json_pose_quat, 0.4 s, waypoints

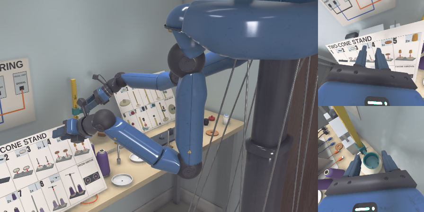R 782 106 202, 43 70 -57, 85 -52 -1, 61. L 464 441 273, 87 23 -44, -3 -87 -50, 27. Base. Camera -564 1035 822, 63 -69 -36, -73 -68 1
{"right": {"position": [0.782, 0.106, 0.202], "rotation": [0.229, -0.773, -0.431, -0.404], "gripper": 0.061}, "left": {"position": [0.464, 0.441, 0.273], "rotation": [0.218, -0.837, 0.141, -0.482], "gripper": 0.027}, "base": [0.000, 0.000, 0.000]}

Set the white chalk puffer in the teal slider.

{"right": {"position": [0.752, 0.054, 0.228], "rotation": [0.223, -0.779, -0.421, -0.409]}, "left": {"rotation": [0.218, -0.836, 0.142, -0.483]}}
